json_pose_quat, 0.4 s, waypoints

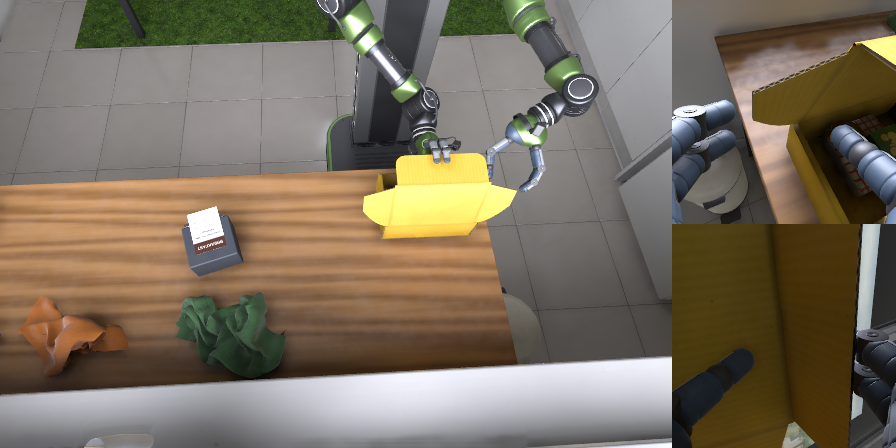R 506 -4 203, 88 0 47, -47 0 88, 51, tips 0 -30 144, 12 38 146, -12 38 146. L 522 161 185, 78 -38 -50, -44 -90 0, 67, tips 0 43 145, 12 -42 146, -12 -42 147. Base. Camera 987 -281 1040, -40 3 -92, 6 100 1
{"right": {"position": [0.506, -0.004, 0.203], "rotation": [0.605, 0.364, 0.364, 0.607], "gripper": 0.051, "thumb": [0.000, -0.030, 0.144], "index": [0.012, 0.038, 0.146], "middle": [-0.012, 0.038, 0.146]}, "left": {"position": [0.522, 0.161, 0.185], "rotation": [0.112, 0.844, -0.197, 0.487], "gripper": 0.067, "thumb": [0.000, 0.043, 0.145], "index": [0.012, -0.042, 0.146], "middle": [-0.012, -0.042, 0.147]}, "base": [0.000, 0.000, 0.000]}

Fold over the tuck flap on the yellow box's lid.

{"right": {"position": [0.496, -0.005, 0.167], "rotation": [0.544, 0.453, 0.450, 0.544], "gripper": 0.057, "thumb": [0.000, -0.038, 0.146], "index": [0.012, 0.035, 0.146], "middle": [-0.012, 0.034, 0.146]}, "left": {"position": [0.522, 0.161, 0.184], "rotation": [0.110, 0.848, -0.193, 0.482], "gripper": 0.068}, "base": [0.000, 0.001, 0.000]}
